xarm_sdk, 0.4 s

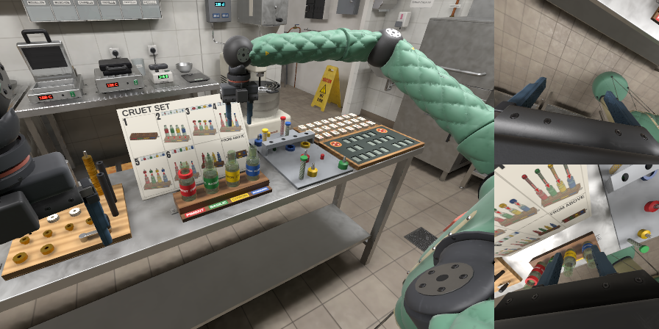R 753 113 1071, 0 1 -100, -42 -91 -1, 55. L 440 646 1144, 0 0 -100, 0 -100 0, 110. Base. Camera 142 589 1402, 65 -54 -54, -64 -77 0
right.set_servo_cartesian([752.9, 112.6, 1071.3, -179.6, 0.2, -24.9])
right.set_gripper_position(421)
left.set_servo_cartesian([440.0, 646.4, 1143.7, 179.8, 0.1, 0.0])
left.set_gripper_position(850)
base.move(0.0, 0.0, 0.0)

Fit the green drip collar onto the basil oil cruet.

right.set_servo_cartesian([765.3, 11.3, 1064.6, -179.8, 0.0, -30.9])
left.set_servo_cartesian([440.0, 646.4, 1143.8, 179.9, 0.1, 0.0])
base.move(0.0, 0.1, 0.0)
